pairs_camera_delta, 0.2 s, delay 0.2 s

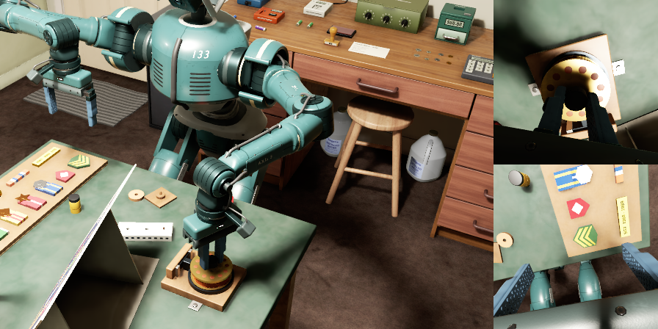R -426 -123 1439, -5 82 57, -90 -28 33, 110. L -72 194 1207, -6 82 57, -80 31 -52, 26. Base. Camera 1707, 5 -82 -57

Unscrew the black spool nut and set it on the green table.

R: position x=+0 y=+0 z=+0 | L: position x=+0 y=-1 z=-1 rotation rx=+3.1 ry=-41.9 rz=-29.0 grip=-8 | base forward=+0 left=+0 turn_left=+0.0
